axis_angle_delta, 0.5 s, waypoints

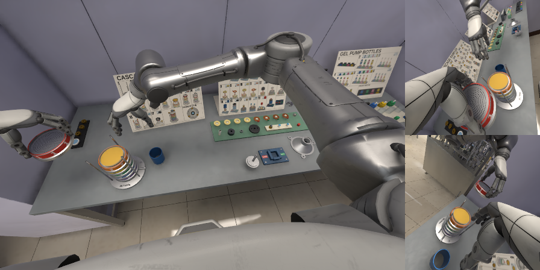R 501 176 1059, 1 2 -100, -7 100 2, 93, tips 10 -4 134, 25 106 136, 7 106 135, -11 106 132. L 458 418 1089, 0 1 -100, -70 71 0, 97, tips 9 8 133, 25 -103 136, 7 -106 135, -11 -103 132. Base. Camera 128 -8 1485, 58 -10 -81, -16 -99 0

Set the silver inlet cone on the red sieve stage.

right position: 5.3 -19.2 -2.6; rotation: -0.07 0.02 1.00 10.7; gripper: 9.3; thumb: 0.0 0.0 0.0; middle: 0.0 0.1 0.0; ring: 0.0 0.0 0.0
left position: -0.3 -10.6 0.3; rotation: 0.00 0.01 -1.00 32.6; gripper: 8.2; thumb: -0.6 -3.0 0.2; index: -0.2 1.3 0.1; middle: 0.1 1.5 0.0; ring: 0.1 0.5 0.1
base: 0.0 0.0 0.0
